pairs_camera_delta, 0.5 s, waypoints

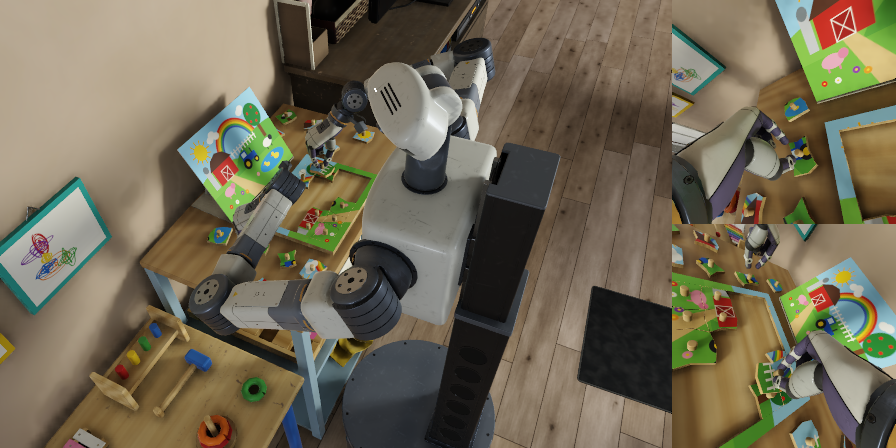R -43 -177 1559, 1 67 74, -95 24 -22, 0, tips 15 35 125, 16 57 126, 7 44 64, -10 42 57, -22 42 51. L -217 27 1410, 1 67 75, 100 6 -7, 9, tips 15 -30 124, 15 -64 125, 7 -43 74, -10 -40 66, -21 -39 59. Base. Camera 1108, -5 -67 -74

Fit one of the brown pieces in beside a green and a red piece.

R: position x=-6 y=+38 z=+2 rotation rx=-1.0 ry=-6.4 rz=-7.4 grip=-1 thumb thumb_x=+1 thumb_y=+13 thumb_z=-4 index index_x=+2 index_y=-13 index_z=-4 middle middle_x=+0 middle_y=+1 middle_z=-1 ring ring_x=+0 ring_y=+0 ring_z=+0 little little_x=+0 little_y=-1 little_z=+0 | L: position x=+0 y=+0 z=+1 rotation rx=-0.1 ry=+0.0 rz=+0.2 grip=+1 thumb thumb_x=+0 thumb_y=+0 thumb_z=+0 index index_x=+0 index_y=+0 index_z=+0 middle middle_x=+0 middle_y=+0 middle_z=+0 ring ring_x=+0 ring_y=+0 ring_z=+0 little little_x=+0 little_y=+0 little_z=+0 | base forward=+0 left=+0 turn_left=+0.0
